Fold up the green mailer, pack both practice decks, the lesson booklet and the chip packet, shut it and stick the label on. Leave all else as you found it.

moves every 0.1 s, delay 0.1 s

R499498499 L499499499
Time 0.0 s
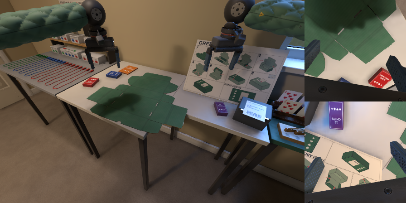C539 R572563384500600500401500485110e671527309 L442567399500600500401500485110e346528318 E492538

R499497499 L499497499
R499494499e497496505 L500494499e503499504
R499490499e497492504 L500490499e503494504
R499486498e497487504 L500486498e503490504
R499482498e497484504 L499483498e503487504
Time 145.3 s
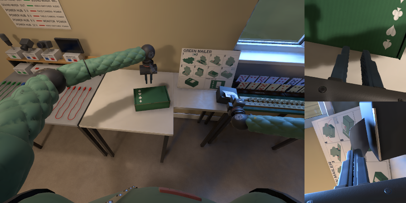C550 R624655392520514597497599486000e687572269 L492655420501599489401500487020e388593352 E500550

R441493502500494500500e487512534
R439499505500495500500e484516539
R439500504501495500500e482518540
R439499502501495500500
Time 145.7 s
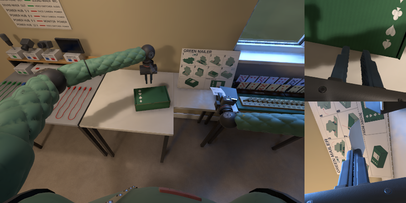C551 R602654393514514598498599486000e684575279 L492656420501599489401500487020e388593352 E500550

R439498502501495500500
R438499503500495500500e475521541
R438500503500494500500e473518542
R439500503500494500500e471518541
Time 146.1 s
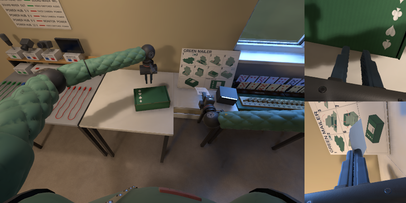C550 R577654394507514599499599486000e675583294 L492655420501599489401500487020e388593352 E500550

R439500503500495500500e469519540
R439500503500495500500e467519539
R439499503500495500500e465518538
R438499502500495500500e462518538
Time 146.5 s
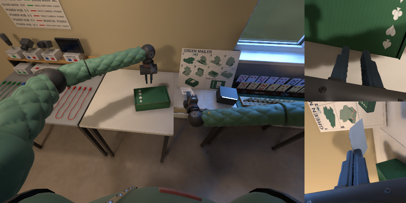C551 R549654396498514599500599486000e660592313 L492655420501599489401500487020e389593351 E500550

R439499502500495500500e461518536
R439500503500495500500e460517534
R438500503500494500500e457517533
R440499503500494500500e457515530
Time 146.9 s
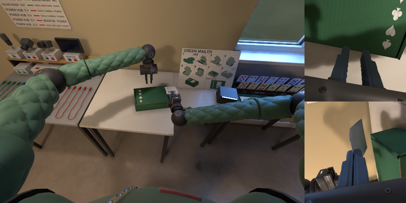C551 R527655397492514599501599486000e648598323 L492655420501599489401500487020e389593351 E500550

R439500503500495500500e455514530
R442499502500495500500e456512527
R462499500
hold
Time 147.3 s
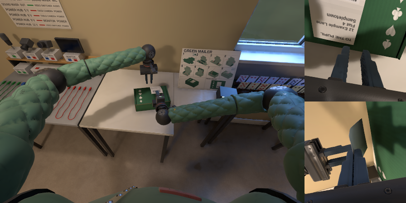C551 R504655398485514598502599486000e631603335 L493655420501599489401500487020e389593351 E500550

R500499499
hold
hold
hold
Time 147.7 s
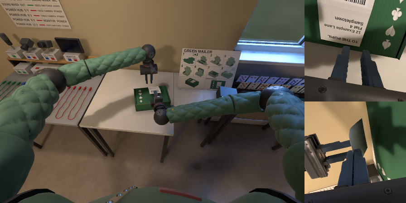C551 R503655398485514598502599486000e629604336 L493655420501599489401500487020e389593351 E500550

hold
R500499499
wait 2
R500498499
hold
R500503500 L502501498501500500500
R500511500500500499500 L507507496502500500500
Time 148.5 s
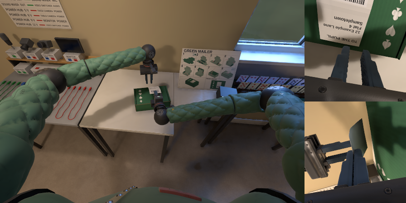C551 R503655398485514598502599486000e629604336 L493655420501599489401500487020e389593351 E500550

R500517498 L511512494503499500500
R500517496 L512513494503499501500
R500515494e494507500 L511512495503499501500
R500514493 L511513494503499500500
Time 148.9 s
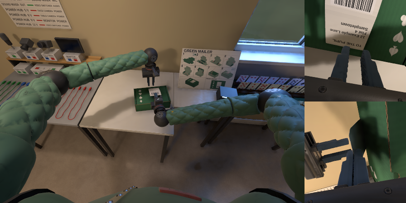C551 R503662398485514598502599486000e628608335 L497661418500600493401499486020e392596351 E500550

R499510495 L509515495
R499505496 L504516497501499500500
L501515499e509506501
L499514499
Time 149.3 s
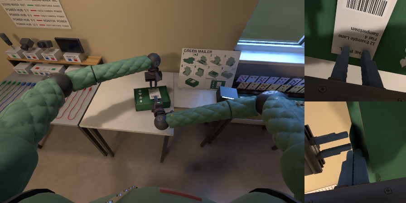C551 R503666396485514598502599486000e627609334 L500667417500600495401500485020e394599351 E500550

L499509499
R499498499
R499498499500500500512
hold
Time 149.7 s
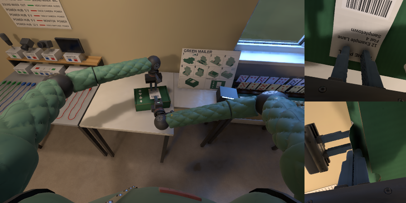C551 R503666397485514598502599486000e627609335 L500669417501600495401500485020e394600351 E500550

R500499498 L499505499
hold
R500498498
R500496497
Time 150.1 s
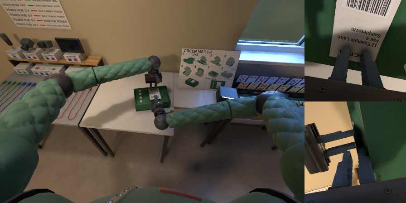C550 R503666397485514598502599486011e627609335 L500669417501600496401500485020e394600352 E500550

R501495491
R502495482
R503494472e505502495
R505493463e507502494
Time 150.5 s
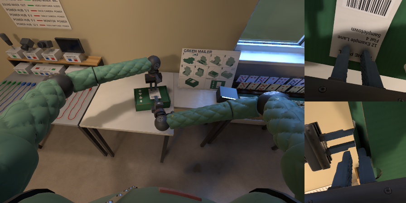C550 R504665394485514598502599486012e629610334 L500669417501600495401500485020e394600352 E500550

R506488461e509502492
R505482462e510500493
R512478473501500500540e515493493 L500501493
R525482489501500500540e525485489 L501493484
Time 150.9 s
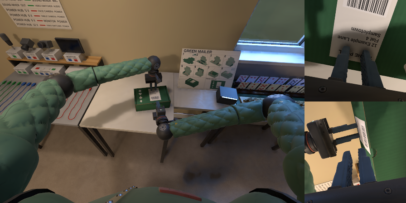C550 R506660378485514598502599486012e632610331 L500670417500600495401500485020e394600352 E500550

R535485501501500500540e533479484 L503491475
R539486504500500500540e535476482 L503495473
R538486503500500500528e534476481 L503503478
R538486504e533477479 L501509489
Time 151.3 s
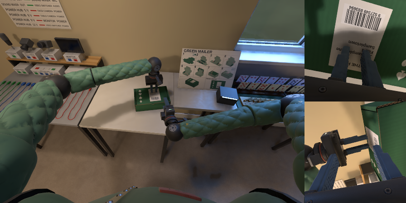C551 R519654376485514598502599486069e645603324 L501668409500600495401500485020e391600350 E500550

R538487504e531476478 L499509497
R539488505e531476476
R530490504 L499501494
R514494502 L500493485
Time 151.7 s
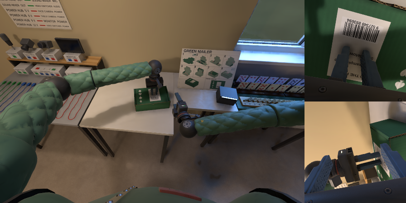C550 R535649379485514598502599486080e659593315 L502670407501600496401500485020e390601350 E500550

L501490478
L502494477
L502504481
L501510489
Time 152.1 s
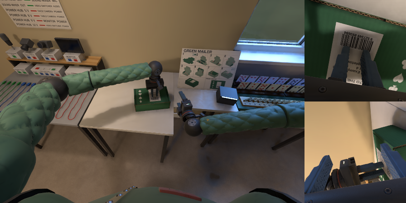C551 R539648379485514598502599486080e662591311 L502668400501600495401500485020e388602348 E500550

L500509496
hold
L499505499
hold
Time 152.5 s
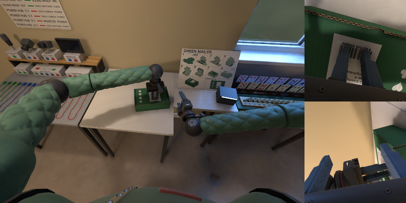C550 R539648379485514598502599486080e662591312 L503670398501600496401500485020e388604348 E500550

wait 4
R498499499
hold
hold
hold
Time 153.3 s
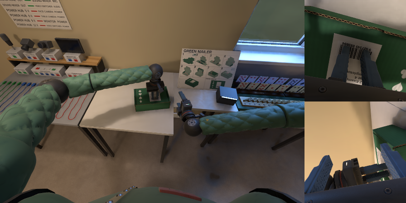C550 R539648379485514598502599486080e662591312 L503670398501600495401500485020e388604348 E500550

L499493499
R499498499 L499479499500500500540e502491505
L496459497500500500540e496481506
L489446494500500500540e488477504
L476449486500500500539e476479497
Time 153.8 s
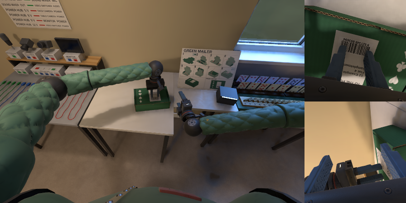C551 R539648379485514598502599486080e662591311 L502662397500600495401500485041e386599348 E500550

L462461480e465484489
L452476475e457489481
L447485474e453492475
L445490473e452493471
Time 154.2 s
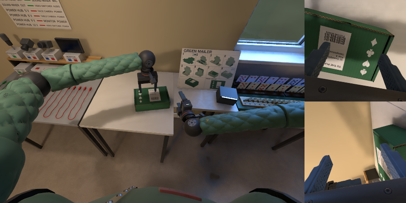C550 R539647379485514598502599486080e662591312 L486645389501600496401500485080e366591341 E500550

L446492472e454493469
L445492471e453492465
L450492474e458492466
L468495483e474495478
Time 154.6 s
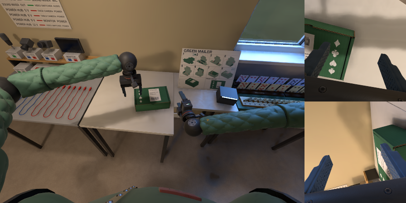C550 R539648379485514598502599486080e662591312 L465642378501600496401500485080e347587327 E500550

L486498493
L499499499
hold
hold
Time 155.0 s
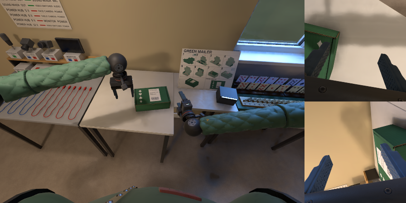C550 R539648379485514598502599486080e663591312 L459641375501600495401500485080e344586325 E500550

hold
L500499498
L501499498
hold
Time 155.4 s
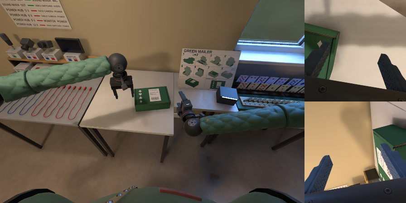C550 R539648379485514598502599486080e662591312 L459641375500600495401500485080e344586324 E500550

hold
hold
hold
hold
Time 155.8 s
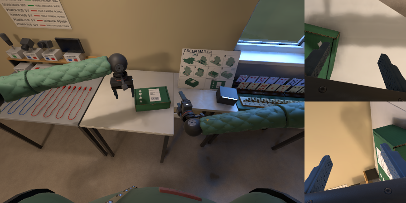C550 R539648379485514598502599486080e662591312 L459642375500600495401500485080e344586325 E500550

hold
hold
hold
hold
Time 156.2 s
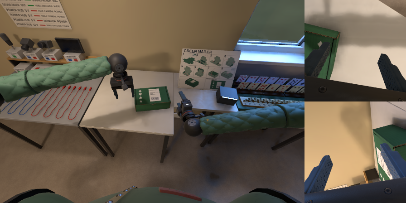C550 R539648379485514598502599486080e662591312 L459641375500600495401500485080e345586325 E500550

done
